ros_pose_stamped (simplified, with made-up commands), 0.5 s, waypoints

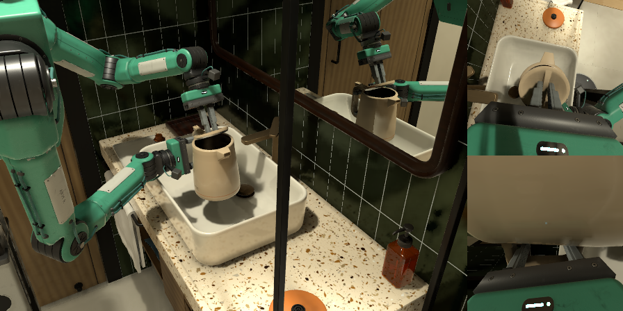R 538 115 1024, 99 11 -1, 1 -20 -98, 68. L 530 35 1134, 5 -49 -87, -100 -10 0, 12. Base. Camera 138 -1040 1746, 33 78 -52, 91 -41 -3
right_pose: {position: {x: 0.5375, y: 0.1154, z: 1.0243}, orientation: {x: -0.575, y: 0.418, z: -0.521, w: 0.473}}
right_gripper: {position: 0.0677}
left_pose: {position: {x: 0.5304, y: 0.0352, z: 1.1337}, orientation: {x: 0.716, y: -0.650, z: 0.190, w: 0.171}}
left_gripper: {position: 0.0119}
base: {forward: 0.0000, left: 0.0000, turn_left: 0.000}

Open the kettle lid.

right_pose: {position: {x: 0.5363, y: 0.1161, z: 1.0241}, orientation: {x: -0.577, y: 0.411, z: -0.525, w: 0.473}}
right_gripper: {position: 0.0776}
left_pose: {position: {x: 0.5283, y: 0.0627, z: 1.1610}, orientation: {x: 0.675, y: -0.617, z: 0.301, w: 0.273}}
left_gripper: {position: 0.0000}
base: {forward: 0.0001, left: -0.0001, turn_left: 0.000}
